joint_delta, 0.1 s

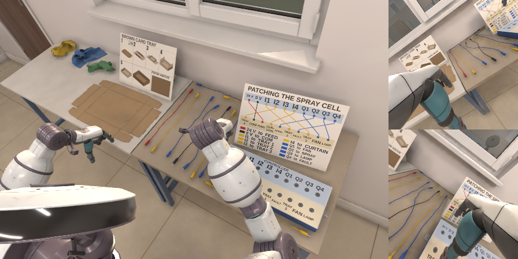R joints 71 14 -44 118 15 -111 48, 672 40 204, 1 -1 -100, 100 3 1, 73, tips 22 -8 153, 22 117 156, 9 54 93. L joints -8 44 48 134 59 -78 6, 427 526 153, 0 0 -100, -100 0 0, 73, tips 22 8 153, 22 -116 156, 8 -54 93. Torso joints 422. Base. Camera 165 -299 1084, 46 43 -78, 54 -83 -14

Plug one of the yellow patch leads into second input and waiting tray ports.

R489536503527526533453488t500510500i500494498m500500500 L511522516513522474524489t500490500i500506498m500500500 B500500500
